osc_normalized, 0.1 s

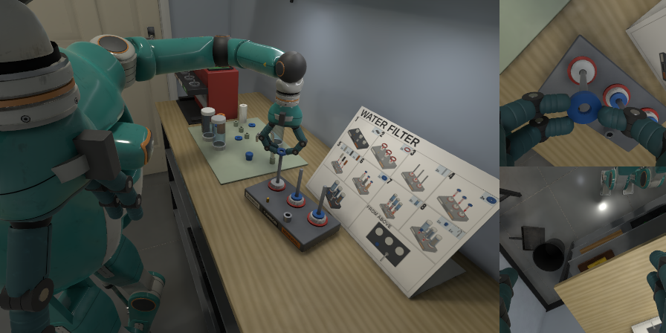R 260 -320 350, 0 0 -100, 0 100 0, 126, tips 0 -75 146, 12 74 147, -12 74 147. L 479 214 160, 0 -1 -100, 95 -31 1, 21, tips 0 22 130, 12 -18 130, -12 -15 130. Base. Camera 398 -478 571, -1 83 -56, 100 4 5

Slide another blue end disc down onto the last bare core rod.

[0.000, 0.000, 0.000, 0.000, 0.000, 0.000, -1.00, 0.000, 0.000, 0.000, 0.000, 0.000, 0.000, 0.000, 0.000, 0.000, 0.003, 0.010, -0.008, 0.000, 0.000, 0.000, 0.90, 0.000, 0.000, 0.000, 0.000, 0.000, 0.000, 0.000, 0.000, 0.000, 0.000, 0.000, 0.000]
